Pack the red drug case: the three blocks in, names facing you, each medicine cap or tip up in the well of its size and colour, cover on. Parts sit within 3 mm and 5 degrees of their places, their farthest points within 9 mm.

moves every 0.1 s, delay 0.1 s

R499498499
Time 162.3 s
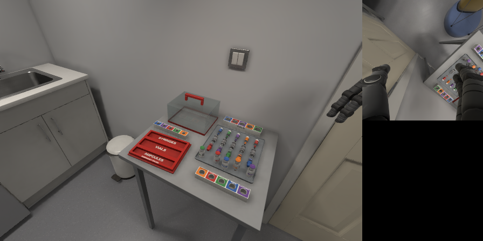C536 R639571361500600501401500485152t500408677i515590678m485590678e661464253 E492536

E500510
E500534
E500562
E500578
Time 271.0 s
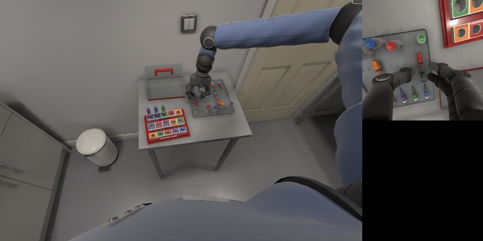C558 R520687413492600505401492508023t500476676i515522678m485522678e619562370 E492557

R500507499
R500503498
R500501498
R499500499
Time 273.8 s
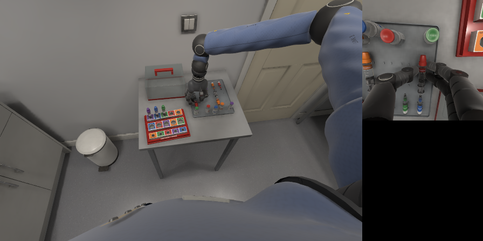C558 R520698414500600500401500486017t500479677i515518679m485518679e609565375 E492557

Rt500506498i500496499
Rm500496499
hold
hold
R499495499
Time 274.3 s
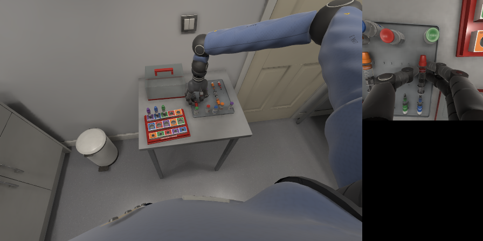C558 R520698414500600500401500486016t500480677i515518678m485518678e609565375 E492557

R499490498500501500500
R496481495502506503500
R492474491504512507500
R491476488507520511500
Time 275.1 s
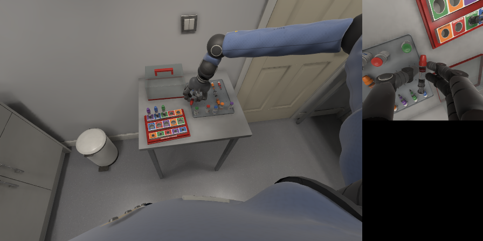C558 R515687410481597515405477523016t500480677i515518678m485518678e629566365 E492557

R489490487503528524500e546525460
R488491487501527525500e543527459
R488491487500526527500e539527458
R489491487499525528500e536527457
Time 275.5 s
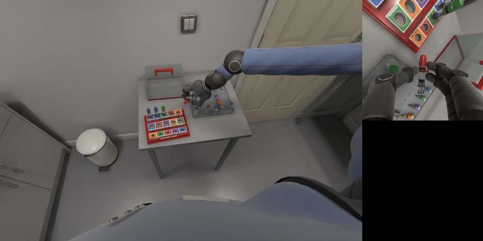C557 R510682405457584533440446559016t500480677i515518678m485518678e646576350 E492557

R489492487498523529500e532529457
R489492487496521531500e526529459
R489493487495520532500e521529462
R489492488494518532500
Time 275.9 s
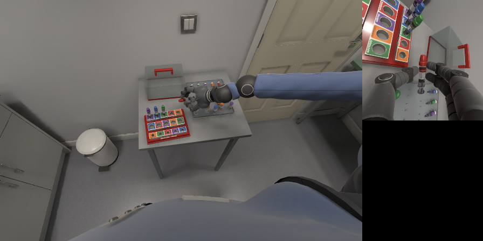C557 R505679401441567545482435574016t500480677i515518678m485518678e658586335 E492557

R488494487493517533500
R488495487492515534500
R489495487492513534500e500535477
R488495487491510534500e496534481
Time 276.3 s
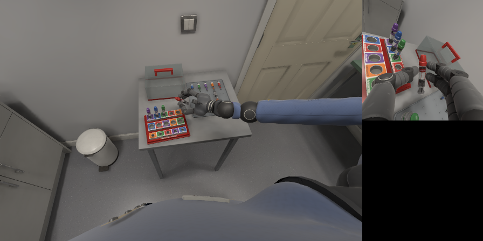C557 R500675395427540556535451580016t500480677i515518678m485518678e662600323 E492557

R487496487491508535500e491538482
R485497486491506534500e486541484
R483498485491505532500e483542486
R480503486493503523500
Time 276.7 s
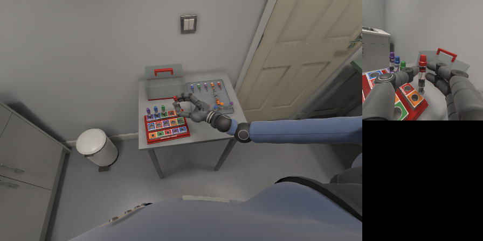C557 R495673391421515560557482580016t500480677i515518678m485518678e659614316 E492557

R480508491497501513500
R485509496500500506500
R492507499
R497505500
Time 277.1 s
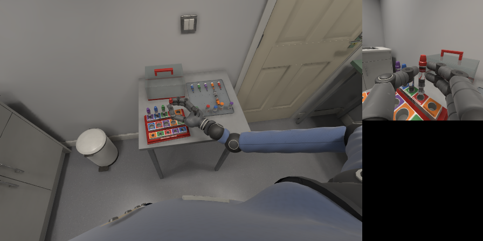C557 R488676388421500561561501579016t500480677i515518678m485518678e652626314 E492557

R498504499
R499504498
R499503498
R499502499
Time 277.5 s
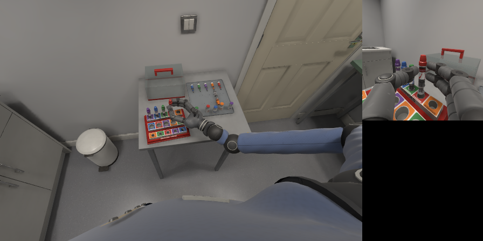C557 R487678388421500561561501579016t500480677i515518678m485518678e650628314 E492557

hold
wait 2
R499500499
R499503500
R499504500501500500500
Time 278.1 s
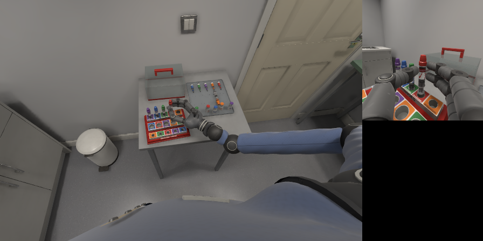C557 R487679388421500561561501579016t500480677i515518678m485518678e650629314 E492557

R499504500
R498503499
R498503499
R499504498
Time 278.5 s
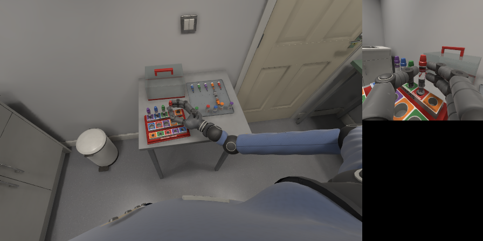C557 R487681388421500561561500579016t500480677i515518678m485518678e649630314 E492557

R499504498e499500502
R499504499
R499503500
R499503499
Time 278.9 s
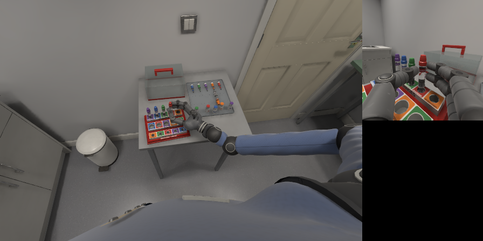C557 R487683388421500561561500579016t500480677i515518678m485518678e648630314 E492557

R499503499
R499504499
R499504499
R500503499
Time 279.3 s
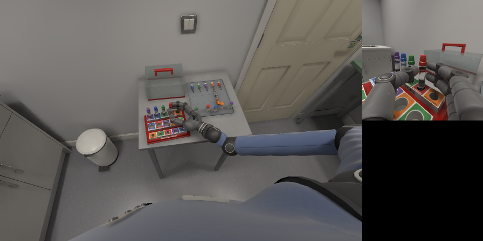C557 R487685388421500561561500579016t500480677i515518678m485518678e647631314 E492557

R500501499
hold
hold
R499500499t500503499i500497499m500497499
R499501499t500501500i500499500m500499500
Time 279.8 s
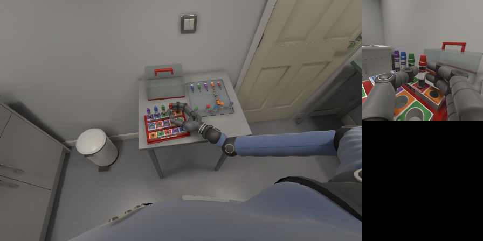C557 R487686388421500561561500579016t500480677i515518678m485518678e647632314 E492557

Rt500499500i500501500m500501500
Rt500498500i500503500m500503500
R499499499t500497500i500504500m500504500
R500498498t500496500i500504500m500504500
R502496496t500498500
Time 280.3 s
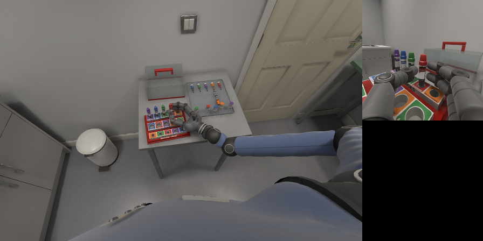C557 R487687388421500561561500579021t500477677i515521679m485521678e647632313 E492557

R507495495
R520490496502500496500
R531485498504499490500t500500499e530465497
R533483505507498480500e534451503
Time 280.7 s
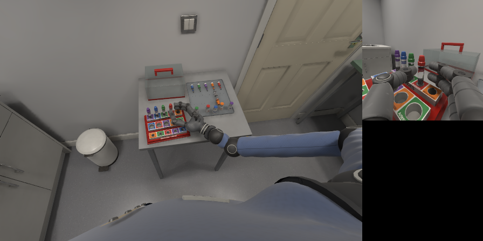C557 R490685387421500561561500579025t500475677i515523679m485523679e651629312 E492557

R528485511510496471500e531446507
R523487513511494466500e526446509
R520489513511492465500e521449510
R520491513510489465500e517450511
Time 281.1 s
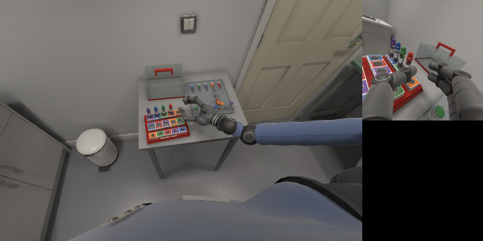C557 R504680391422522559551466579025t500475676i515523679m485523679e663609314 E492557

R521493513510487466500e512454512
R522494514509485467500
R521495513508483467500
R521497514506481468500
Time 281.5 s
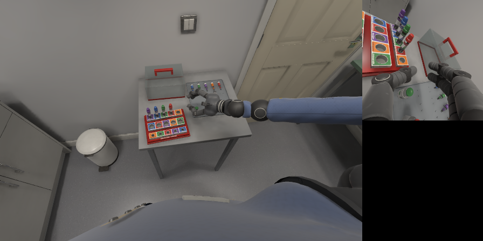C557 R513678397431550552512437577026t500475676i515523679m485523679e668590319 E492557

R520498514505479469500
R520498515504477469500e488470530
R519499514503475470500e482471535
R520500515502474472500e477474536
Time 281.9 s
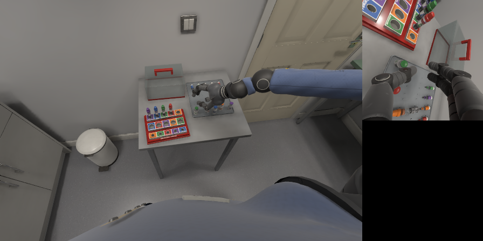C557 R523678403445574540461435566026t500475676i515523679m485523678e666578328 E492557

R519501514500473473500e473476538
R520502514498472474500
R519503515497471475500
R518505514495471477500
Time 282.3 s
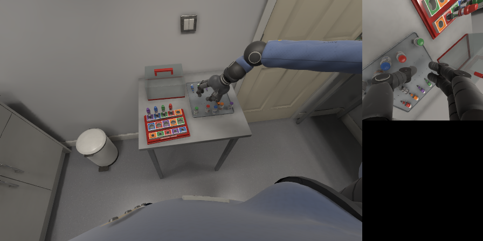C557 R533679409464590524419458540026t500475676i515523679m485523679e656568342 E492557

R518507514493470478500
R521511515492471481500e456486538
R522514516492475484500e460488532
R520519514495484489500
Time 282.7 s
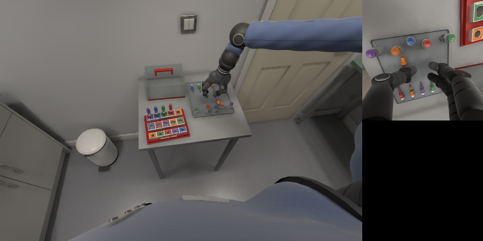C558 R541682414484598508401484506026t500475676i515523679m485523679e641561357 E492557

R515521509497492495500
R508517503
R502509501500500499500
R498504499
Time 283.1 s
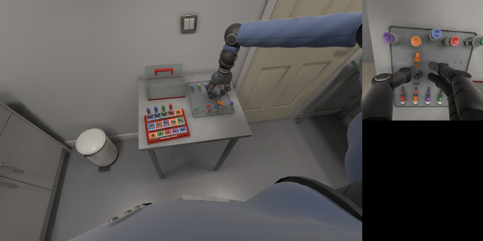C558 R550690419496600498401496486026t500475676i515523679m485523679e634561361 E492557

R498502498
hold
R499500499
hold
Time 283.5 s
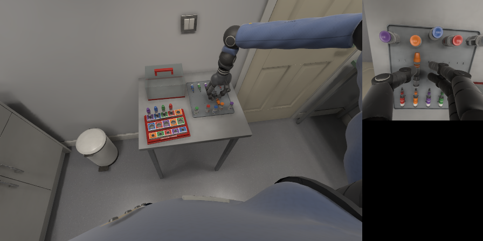C558 R550692419497600499401496486026t500475676i515523679m485523679e633562362 E492557

hold
R500496499
R502494499501500499500
R507495498501499498500
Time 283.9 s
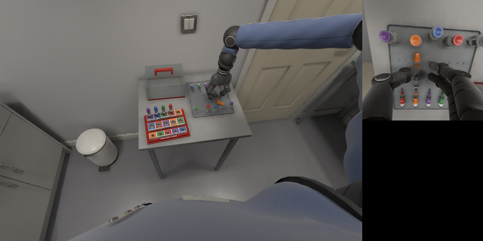C558 R550692419497600499401496486026t500475676i515523679m485523679e633562362 E492557

R510497497501499497500
R507500498
R502502499
hold
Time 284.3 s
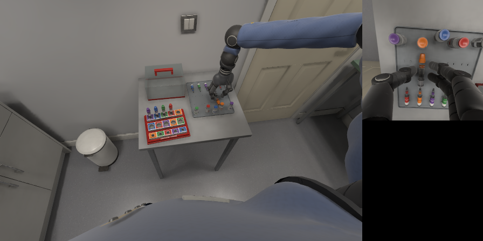C558 R554691419499600500401499485026t500475676i515523679m485523679e634561361 E492557

hold
hold
hold
R499501499500500499500
R499503499500501499500
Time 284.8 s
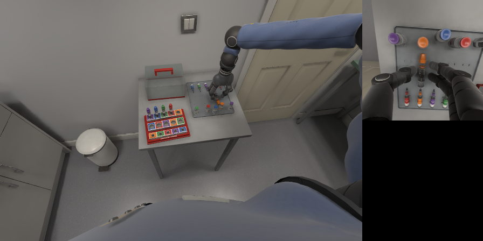C558 R554692419500600500401500485026t500475676i515523679m485523679e634561361 E492557

R499504499
R500504499
R500504498
R499504498t500503500i500497499m500497499
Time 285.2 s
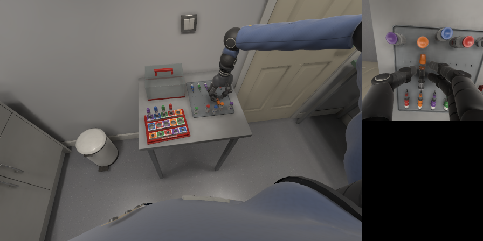C558 R554694419500600500401500486026t500475676i515523679m485523679e633563362 E492557

R499504499i500496499
R499504500i500498500
R499504499i500498500m500498500
R499504499t500499500i500501500m500501500
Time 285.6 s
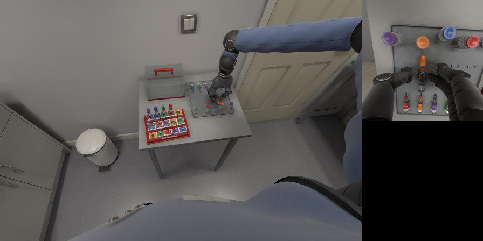C558 R554697419500600500401500486020t500478676i515521678m485521678e633564362 E492557

Rt500500501i500500499m500500501
Ri500501500
Rt500504500i500496500m500496500
Rt500506500m500494500
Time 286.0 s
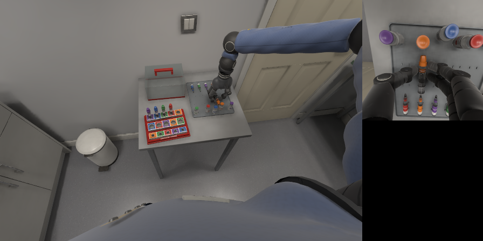C558 R554698419500600500401500486021t500478677i515521678m485521678e633565362 E492557

Rt500506499i500496500m500494499
Rt500502499i500499500m500498499
Rt500504498i500497499m500497498
hold
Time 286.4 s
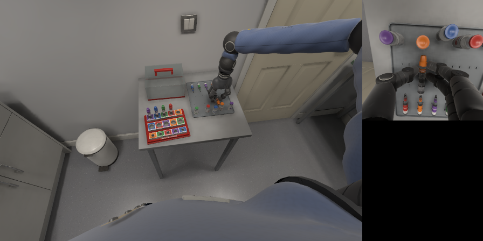C558 R554698419500600500401500486016t500480677i515519678m485519679e633565362 E492557

Rt500506498i500496499m500496499
hold
hold
R499495499e499497501
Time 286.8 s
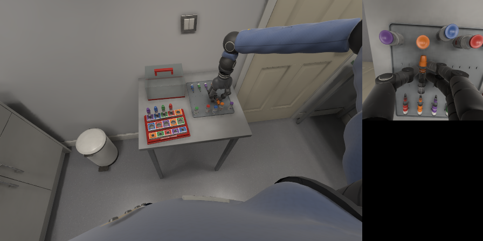C558 R554698419500600500401500486016t500480677i515519678m485519678e633565362 E492557

R498489498e501494500
R492478495502503501500e507492496
R486470491504509504500e513491492
R482469487507517508500
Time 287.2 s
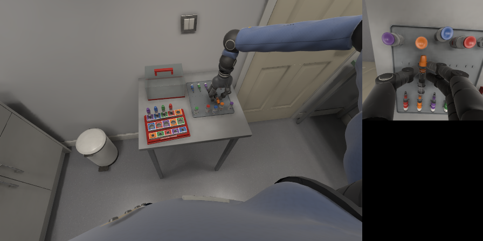C558 R553696418500600500401500487016t500480677i515519678m485519678e634562361 E492557

R481476485509524513500
R483481486509528516500
R484485487508530518500
R482487488507529520500
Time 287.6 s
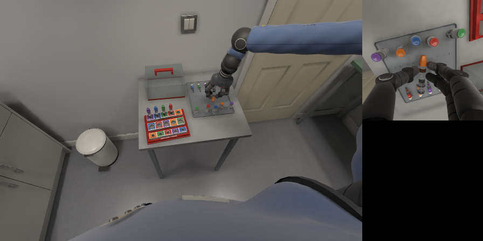C558 R545684414486598515403483519016t500481677i515519678m485519679e647563352 E492557

R482488488506528522500e535514462
R482488488505528524500e533514461
R481489487504527525500e530518461
R481491486503525526500e527519462
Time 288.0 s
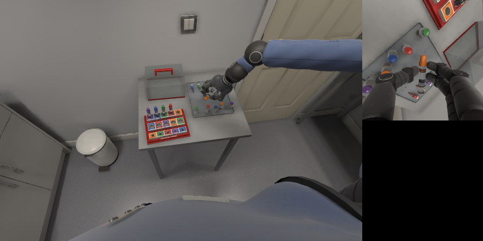C558 R538679410470590531424458549016t500481677i515519678m485519679e659568338 E492557

R481491486502524527500e523519464
R480491487501523529500e520520466
R480492487500522530500
R481494487498520531500
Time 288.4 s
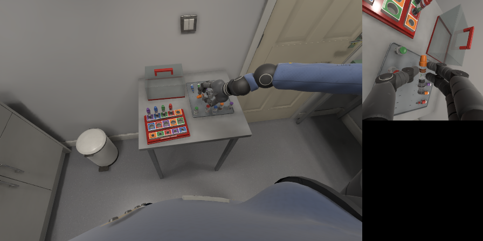C557 R529675405452572550473434570016t500481677i515519678m485519679e668576325 E492557

R481494487497518532500
R480495487497516533500
R480496487497515534500e498532486
R480497487496513535500
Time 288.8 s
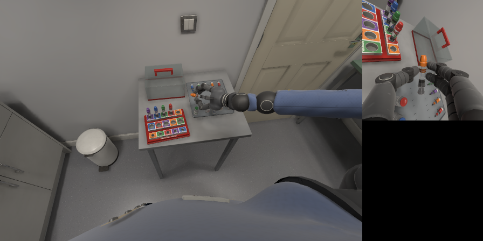C557 R520672400439551561523437574016t500481677i515519678m485519679e671587316 E492557

R479498487495511535500
R479500486495509535500
R478502486494507535500e481546495
R474504484494505533500e476548497
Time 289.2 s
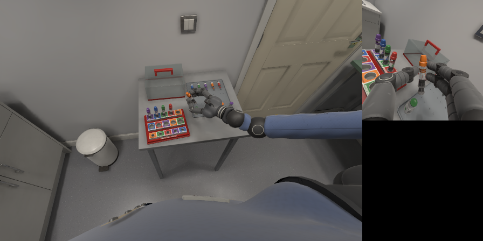C557 R512670395431524569560465572015t500481677i515519678m485519679e667603313 E492557

R471507484495503529500e472549498
R471512488498502519500e472543500
R475514494500501509500
R484512498
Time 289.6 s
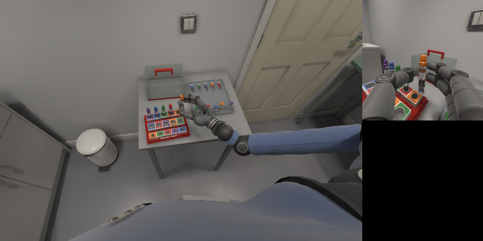C557 R501672390430502571571498570015t500481677i515519678m485519679e656621313 E492557

R493508500
R498505500
R499504499
R499504499
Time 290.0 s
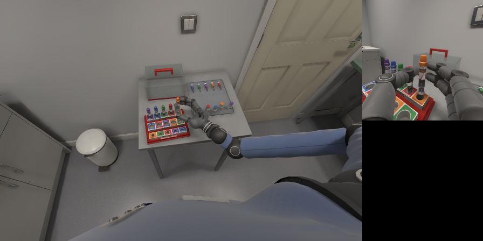C557 R497676390430500571571499570015t500481677i515519678m485519679e652627313 E492557

R499503499
R499501499
R499500498
hold
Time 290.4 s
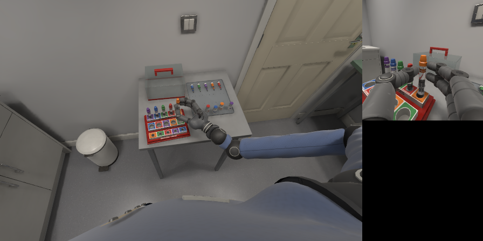C557 R497678390430500571571499570015t500481677i515519678m485519679e651627313 E492557

hold
hold
R499500499
R498501499
R498503499501500501500
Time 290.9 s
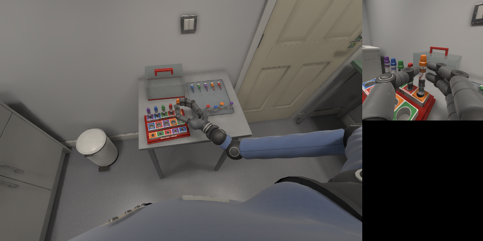C557 R497679390430500571571499570015t500481677i515519678m485519679e651628313 E492557

R499503499
R500504499t500505499i500495498
R500504499
R499504499
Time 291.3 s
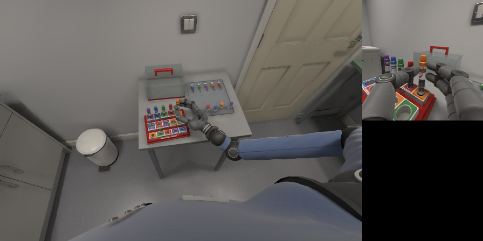C557 R497681390430499571571499570015t500480677i515518678m485519679e650629313 E492557

R499503499
R499503499
R499504499
R499504499
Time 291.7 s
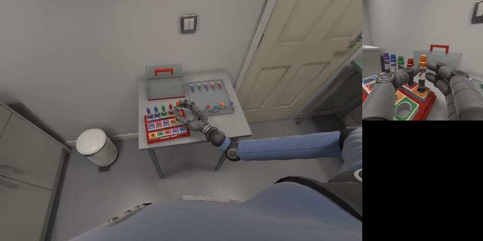C557 R497683390430499571571499570015t500480677i515518678m485518678e650630312 E492557

R499504499
R499504499e499500502
R499504499e499500502
R499503499e499500501
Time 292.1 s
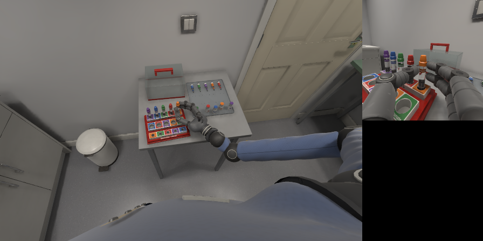C557 R497685390430499571571499570015t500480677i515518678m485518678e649631312 E492557

hold
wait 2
R499499499t500503499i500498499m500498499
R499500499t500499500i500500501m500499500
Rt500498500i500501500m500502500
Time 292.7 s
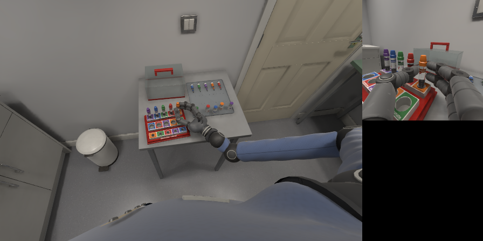C557 R497686390430499571571499570016t500480678i515519678m485519678e648631313 E492557

Rt500497500i500503500m500503500
Rt500497500i500504500m500504500
R500498498t500496500i500504500m500504500
R502497496i500502500m500502500
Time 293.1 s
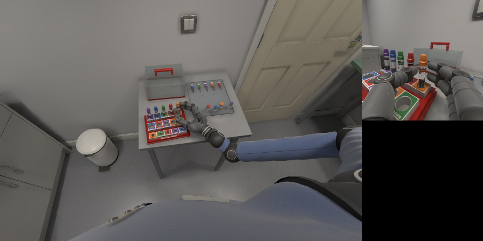C557 R497686390430499571571499570023t500476678i515522679m485522679e648631313 E492557

R506496493500500499500t500499499
R515494491503497494500t500501499
R523493490507492488500
R525493495512487481500
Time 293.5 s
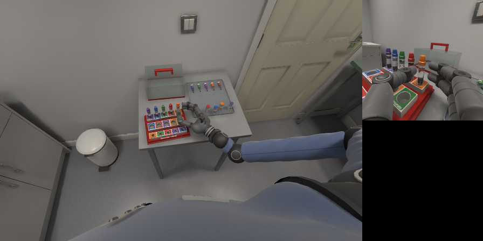C557 R501685387428501569569493572025t500475677i515523678m485523679e652628311 E492557

R522494501517483476500e529447509
R518495505519480474500e524446513
R516496505520479474500e520448512
R515495505521479474500
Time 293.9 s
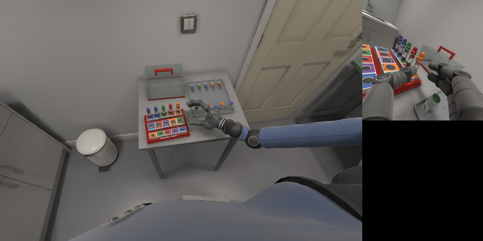C557 R509683387415513552542455579025t500475677i515523678m485523679e663608314 E492557

R515495505521478474500
R515495505521477474500
R515495505521477475500i500499500m500499500
R514495506522476476500t500504499i500497499m500496499e503463514
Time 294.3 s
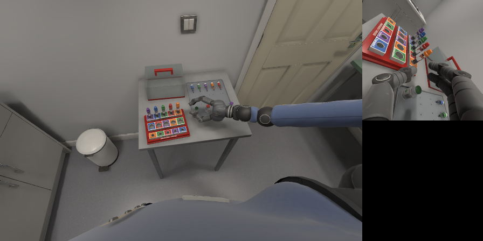C557 R516683389411532532496424565025t500475677i515523678m485523679e669590318 E492557

R514495505521475477500t500502500i500498500m500498500e500463517
R514494506521475477500t500503499i500497499m500497499
R514494505520474477500t500500501i500499500m500499500
R513495504520473478500m500501500
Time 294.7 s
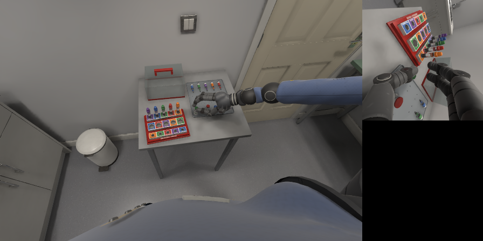C557 R521682391415550517458417535020t500478676i515521678m485521678e669576323 E492557

R513494505519473478500m500501500
R513495505518472478500e484472527
R512495505517472478500t500500499e479470532
R512495505515471479500e476470533
